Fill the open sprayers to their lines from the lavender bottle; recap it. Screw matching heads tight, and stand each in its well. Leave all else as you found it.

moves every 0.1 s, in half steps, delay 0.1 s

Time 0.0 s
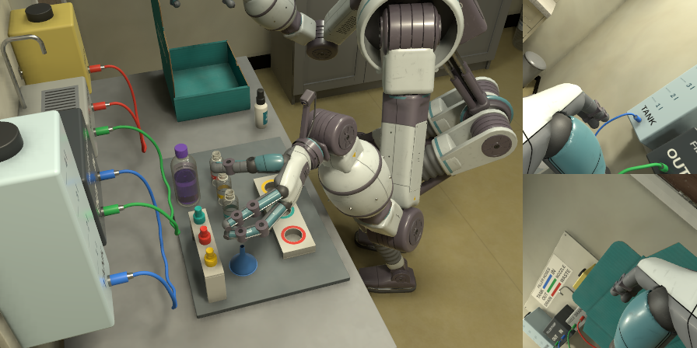C543 R458665600514502401403481486119t521486652i530630654m506630655e548749697 L483669417403511478478493597119t521513652i530370654m506370654e581763483

hold
R500496500 L500496500e491500507
R500488500e501484508 L500488500e471498520
R500478500e500472512 L500478500e456492530
R502468500e502460514 L500468500e453482534
R502458500e503452510 L502460500e453472534
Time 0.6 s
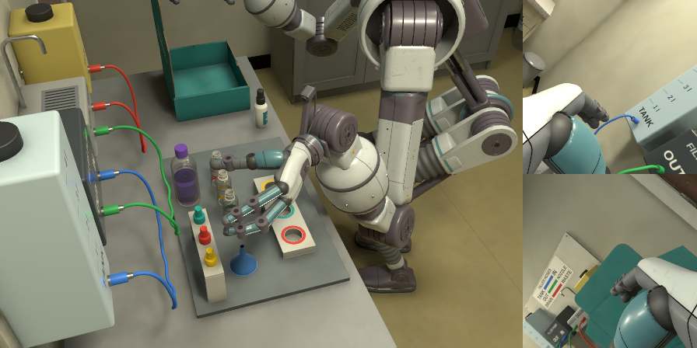C543 R458662600514502401403481486119t521486652i530630654m506630655e548746698 L483666417403511478478493597119t521513652i530370654m506370654e576762486

R502448500e501446510 L502450500e452462530
R500442500e494442511 L500444500e446456523
R500446500500500502500e494444511 L498444500e453456518
R498452500e499448508 L498450500e465458518
R500456500e501452504 L500456500500500502500e473458521
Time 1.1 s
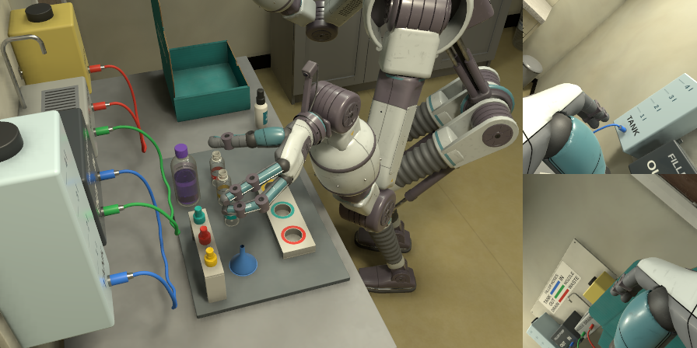C543 R459649600514502401403480486119t521486652i530630654m506630655e548733701 L483653417403511478478494597119t521513652i530370654m506370654e563753492

R500454500e499452504 L500456500e473458519
R500456500e501454504 L500458500e476458517
R500454500e499452504 L500454500e474456515
R500456500e501452504 L500456500e476456517
R500458500e504454503 L500458500e477456517
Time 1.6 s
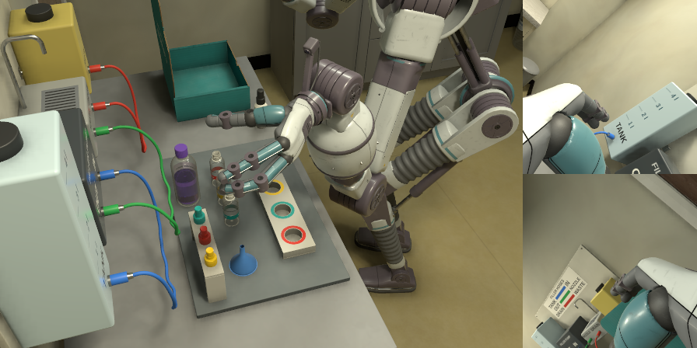C543 R459637600514502401403480486119t521486652i530630654m506630655e547721702 L483642417403510479478493597119t521513652i530370654m506370654e556742496

R500456500e502452502 L500456500e477454517
R500456500e504452503 L500456500e477452517
R500452500e501448504 L500454500e476450517
R502456500e504450503 L500456500e479452519
R502454500e504450503 L500454500e479450521
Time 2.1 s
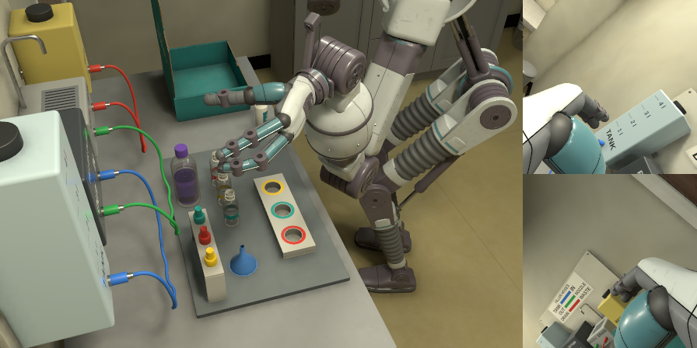C543 R458626600514502401403480486119t521486652i530630654m506630655e548709703 L483631417403510479478493597119t521513652i530370654m506370654e551731501

R500456500e506450501 L500456500e481450524
R500454500e506448501 L502456500e480448526
R500454500e508446501 L502454500e480446526
R500454500e508444501 L500452500e478442529
R500454500e510444501 L500454502e479440534
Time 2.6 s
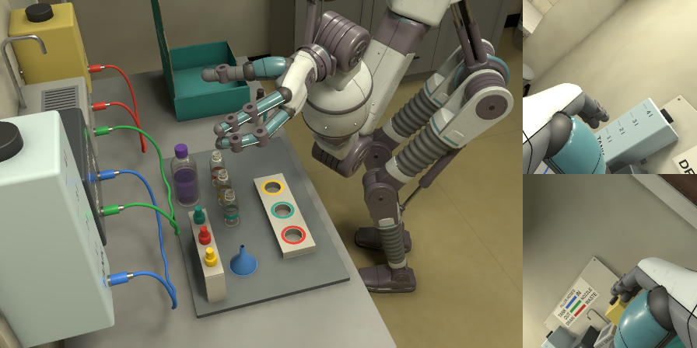C543 R459614600514502401403480486119t521486652i530630654m506630655e549696703 L483619417403510478478493597119t521513652i530370654m506370654e545717506

R500458500e512444500 L500458502e479440537
R500464502e516448498 L500462500e482440542
R500472502e521450495 L498470500e489442549
R498486500e521464495 L498482500e492452545
R498500500500500498500e513482496 L498496502500500498500e489472535
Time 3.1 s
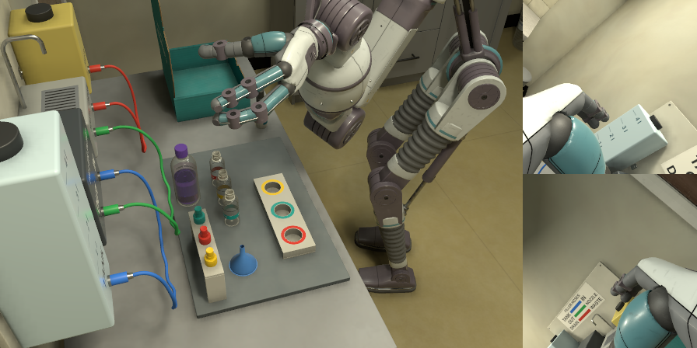C543 R459605600514502401403480486119t521486652i530630654m506630655e553682703 L483609417403510479478493597119t521513652i530370654m506370654e541702516

L498504500e488490516
R498500500 Le492498503
hold
hold
hold
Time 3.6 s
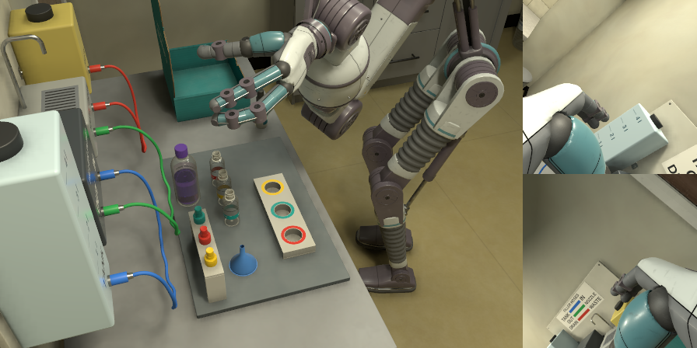C543 R458606600514502401403481486119t521486652i530630654m506630655e555680702 L483610417403511479478494597119t521513652i530370654m506370654e539699520

hold
B499502502
B497507506
B494512510
B492516513
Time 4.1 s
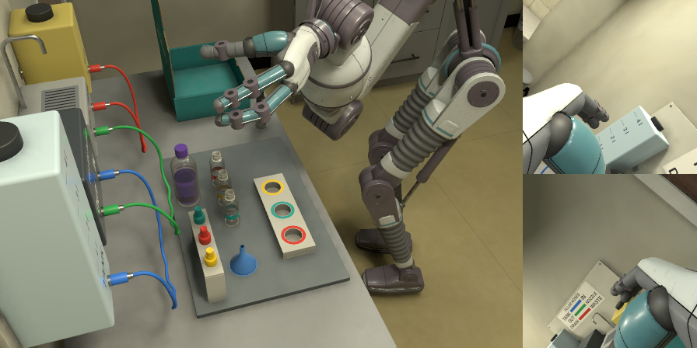C543 R458606598515502401403481485119t521486652i530630654m506630655e554680701 L485609415403511478477494597119t521514652i530370654m506370654e540699519

B489521517
B487525521
B485528524
B484531526
B483534529
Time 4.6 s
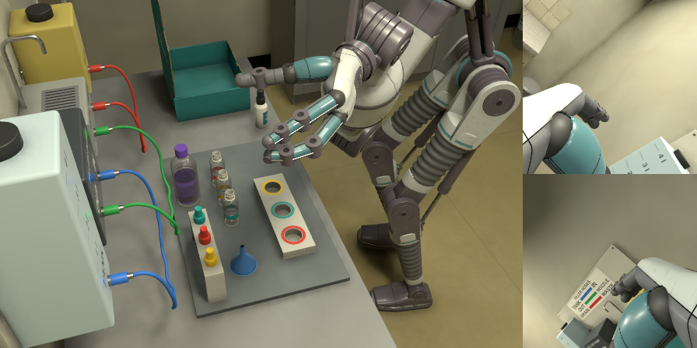C543 R463606575521502402404481479119t521486652i530630654m506630655e552680686 L502610394405511471470494595119t521514652i530370654m506370654e549699503

B481537531
B480538532
B479539533
B479540534
B479541535
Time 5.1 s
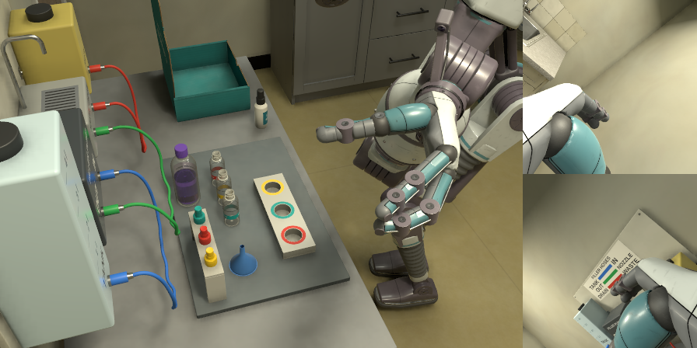C543 R473606538532502405407481468119t521486652i530630654m506630655e549680660 L532610363409511461460493591119t521514652i530370654m506370654e566699478

B479540534
B479539533
B480537532
B482535530
B483533528
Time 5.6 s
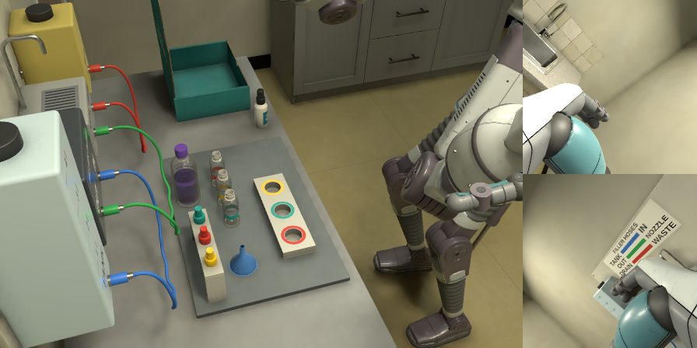C543 R489605502543502410412481458119t521486652i530630654m506630655e549680631 L568610335414511450450493586119t521514652i530370654m506370654e587699453

B485530525
L498500502 B486527522
R500500502 B489523519
B491519516
B493514512
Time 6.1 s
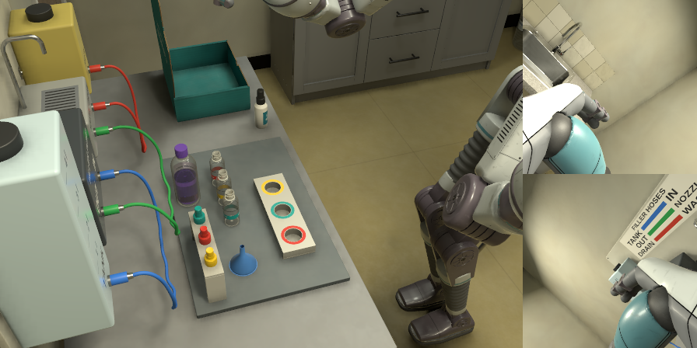C543 R502605478550502413415481451119t521486652i530630654m506630655e552680611 L594610318418511444443493582119t521514652i530370654m506370654e605699436

B495509508
B497504504
hold
hold
hold
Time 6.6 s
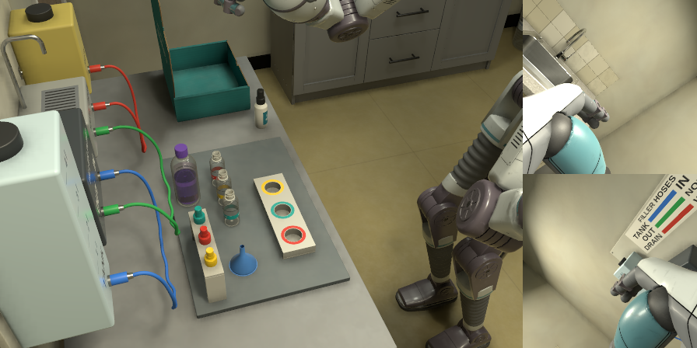C543 R505605473552502414416481449119t521486652i530630654m506630655e553680605 L600610314419511442441493581119t521514652i530370654m506370654e611699432

hold
hold
hold
hold
hold
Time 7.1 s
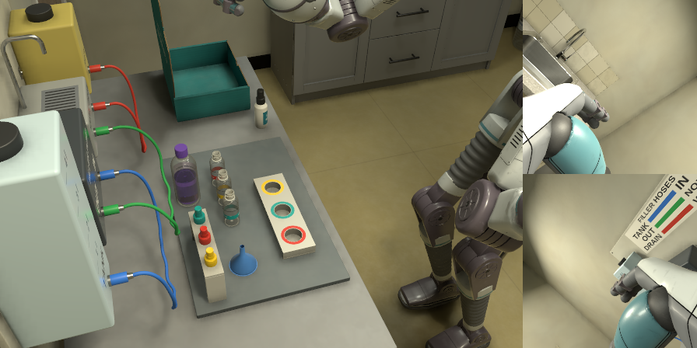C543 R505606473552502414416481449119t521486652i530630654m506630655e553680605 L600610314419511442441493581119t521514652i530370654m506370654e610699432

hold
Li498500500m500512500
Li495500500m500542491
Li493500499m501567464
Li494500499m503560445
Lm501533454
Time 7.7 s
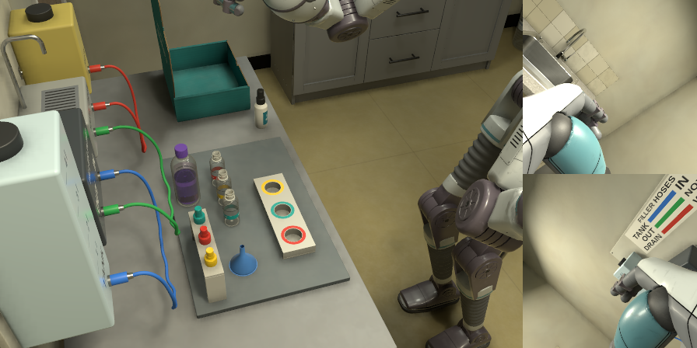C543 R505606473552502414416481449119t521486652i530630654m506630655e553680605 L600610314419511442441493581101t521514652i525371653m507413644e611699432

Lm500507476
Lm501502489
hold
Lm501501496
Ri498500500m500490500
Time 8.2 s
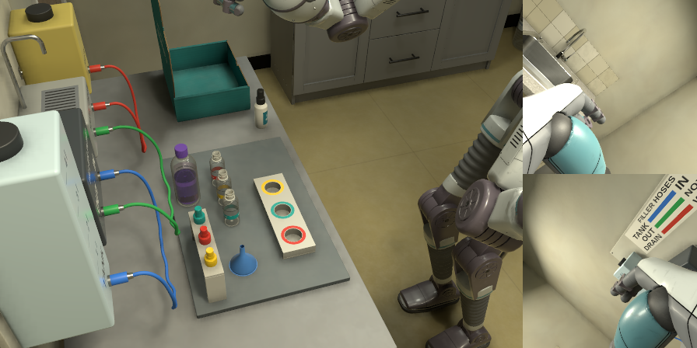C543 R505606473552502414416481449119t521486652i530630654m506630655e553680605 L600610314419511442441493581085t521514652i522371653m508445594e611699432

Ri496500500m500463493
Ri493500499m501435468
Ri494500499m502439450
Rm503463448
hold
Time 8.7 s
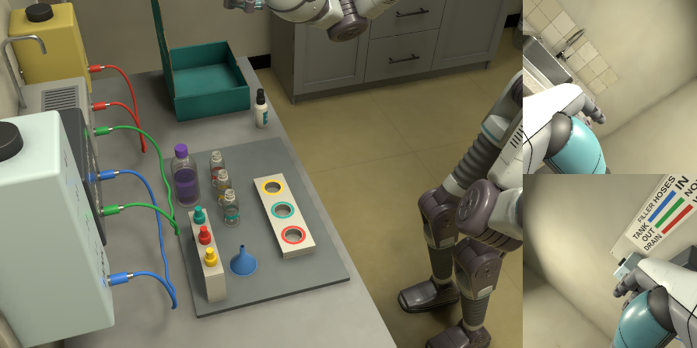C543 R505606473552502414416481449091t521486652i523629653m506567625e553680605 L600610314419511442441493581085t521514652i522371653m509445593e611699432

hold
Rm500500496
hold
hold
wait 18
R504518488510502499500t500503501i499490502 L479496507495510495500t500497501i499510502
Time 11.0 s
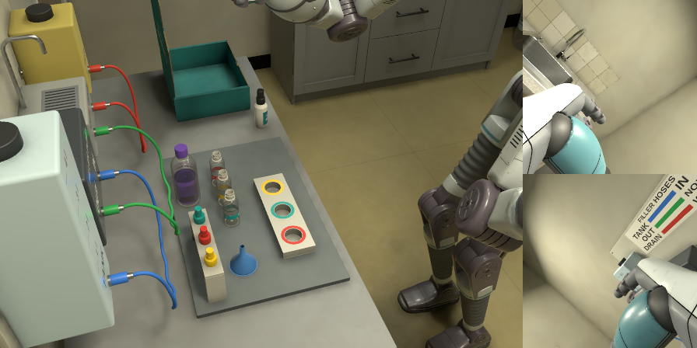C543 R505606473552502414416481449086t521486652i522629653m508555593e553680605 L600610314419511442441493581085t521514652i522371653m509445593e611699432

R507540475521504497500t500506501i499486502 L457492516487520488500t500494501i499514502e569522485
R507560461531508494500t500509501i500485501 L436490528478532481500t500491501i500515501e617534473
R506574452537512493500t500511500i500488500 L424492536475538476500t500489500i500512500e625530469
R498582453543522492500t500511500i500489500 L417494549469544476500t500489500i500511500e613520471
R486588458547532492500t500511500i500489500 L411494559465548477500t500489500i500511500
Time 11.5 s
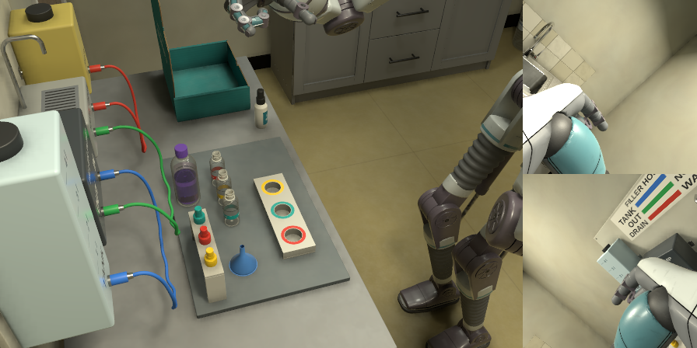C543 R506617466548517414414493450067t522496653i522612654m508555593e549676607 L588608320411515456457510590067t522504653i521388654m509445593e628704428

R479596463548538490500t500510500i500489500 L412498571463552479500t500490500i500511500
R485596462544542490500t500511500i500489500 L417498578462552481500t500489500i500511500
R491596462538548491500t500511500i500489500 L426504583460552482500t500489500i501511500
R495590465533552494500t500512500i501489500 L433508590459552486500t500488500i501511500
R498584467531556498500t500511500i501489500 L439512595459554490500t500489500i501511500
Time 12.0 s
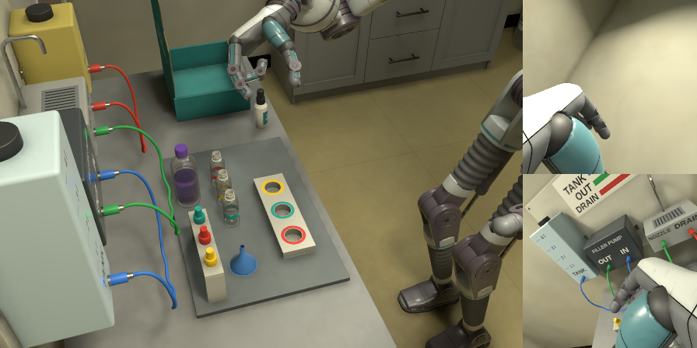C543 R502642456524546414403515481043t522512653i522595654m508555593e546677598 L566608339404525488501544590042t522488653i522405654m509445593e654705420

R502580468528556504500t500510500i501490500 L440512597459554492500t500490500i501511500e612466451
R513582463529554508500t500510500i500496500 L437518592459554492500t500490500i501509500e596454434
R526586457533552512500t500510500i500497500 L430522587461554493500t499490500i500504500e576442417
R534574460528544514500t500499500i500499500 L424530585461554493500t500490500i500503500e555436407
R533546468520534515500t501507499i502488498m501500498 L424534583462554495500t500501500i500501500e524436410
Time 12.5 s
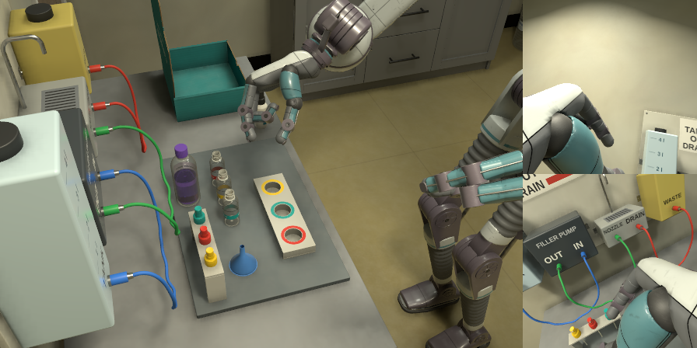C543 R502665448484566427405511530021t522528653i523584655m508555593e552688575 L550612363409536520540569560019t521472653i523419655m509445593e679696406

R520522485513522512500t500501500i500499500m501500500 L432542584462556497500t501492498i502512498m500500498e494450428
R509510495t500504500 L438548586462556499500t500499500i500501500m500501500e465470449
Ri499502501m500500501 L446558586464556501500t500496500m500500501e441490472
Rt501513497i502488497m500500498 L452568584465558503500t500498501i499494501m500500501e427502486
Rt500501500i500501500m499500500 L462578574463556503500t500492498i501507498m500500499
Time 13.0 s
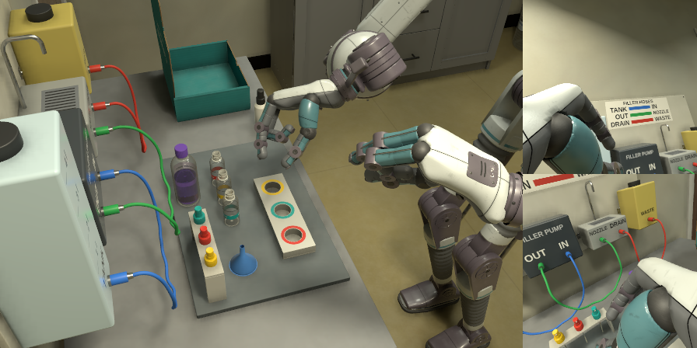C543 R506671445467571438412500547016t522532653i523581655m509555593e555690565 L534624385426550544560580510011t522466653i524423654m509446593e676686390

Rt499500501 L467588562459552505500t499500500i500499500m500500499
L473590553455550506500t500501501i500497501m499500500
Rm500500501 L479588552457550508500t500502501i499495501m500500501
L486582545458552510500
L490578541462552513500
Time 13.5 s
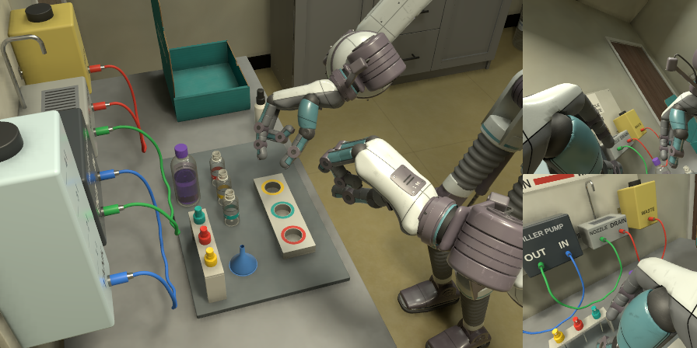C543 R506671445467571438411500546014t521534654i523582654m508555593e555690564 L527646401445565553548576457010t521464653i524421655m508446593e660685388

L496562532468546514500
L499546524478536513500
L502526512487524508500
hold
hold
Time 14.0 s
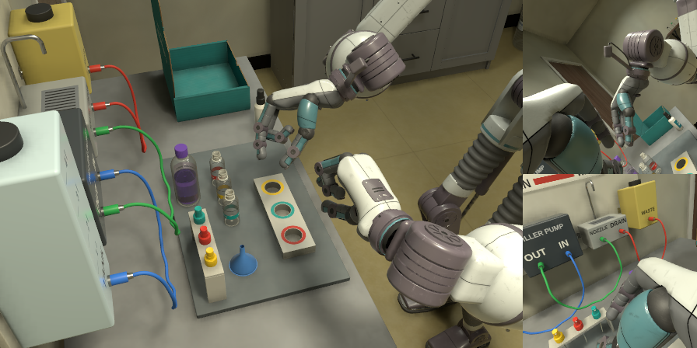C543 R506671445467571438411500546014t521534654i523582655m508555593e555690565 L526661408456572554520566428009t522463653i523421654m509446593e649684386

L500500500
hold
hold
R496508497
R493518493
R488534486
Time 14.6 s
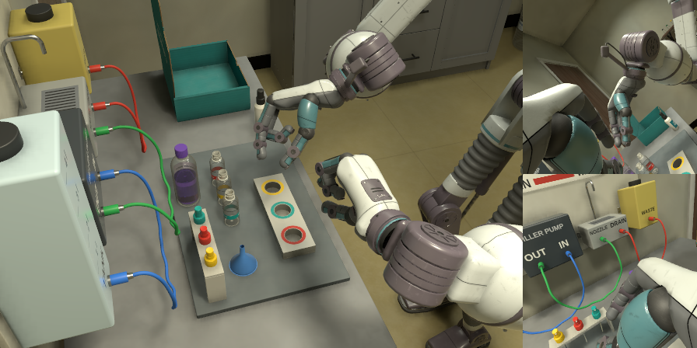C543 R506672445467571438411500546014t521534654i523582655m508555593e555690565 L526661408457572554519566427009t522463653i523421654m509446593e648683385

R484544482
R479558477e508506499
R477564475e506506499
R475566474e508506497
R475568474500500500500e511508493
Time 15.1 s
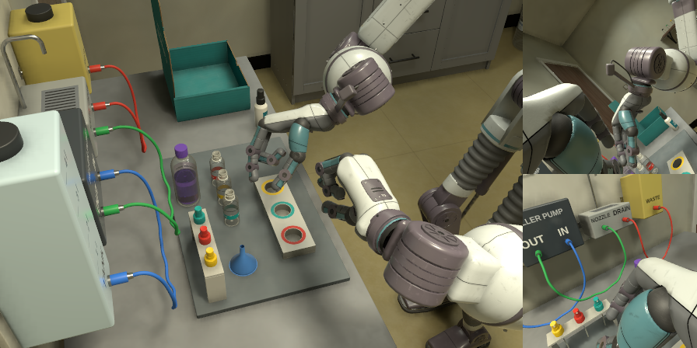C543 R501683440467571438411500546014t521534654i523582655m508555593e557692564 L526661408457572554519566427009t522463653i523421654m509446593e648683385

R475566474e509506491
R477566475e510506487
R477564473e508504485
R475562472e506502483
R478558471e505502478
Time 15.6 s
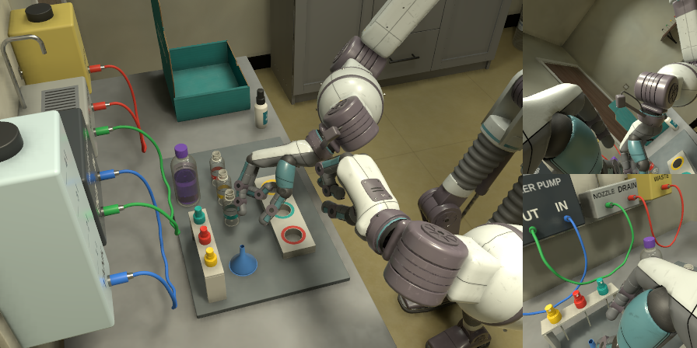C543 R495700433467571438412500547014t521534654i523582655m508555593e559693562 L526661408457572554519566427009t522463653i523421654m509446593e648683385

R480550471e503502474
R484540472e502500474
R485530476
R490518483
R495512489
